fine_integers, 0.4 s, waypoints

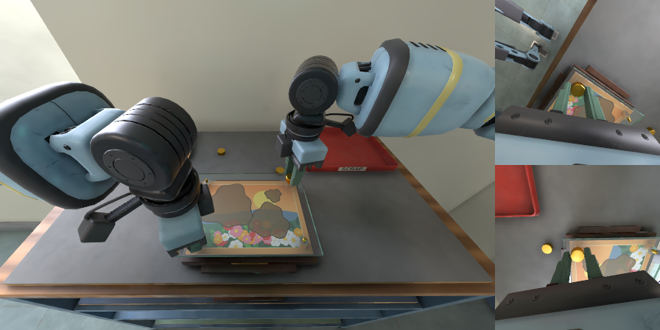R 508 -107 85, 1 -1 -100, -98 -21 0, 26. L 361 98 82, 0 2 -100, 92 38 1, 26. Base. Head 0 44. Camera 221 0 396, 72 0 -69, 0 -100 0
50764,-10712,8453,24378,-19714,245,2553,36087,9788,8156,-17398,-26040,-355,2649,0,0,0,-12,7682

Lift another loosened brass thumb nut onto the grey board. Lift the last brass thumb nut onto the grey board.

50742,-10731,8342,30646,-6415,113,1525,36069,9815,8099,-3589,-31155,-379,1461,-58,19,2,-35,7684
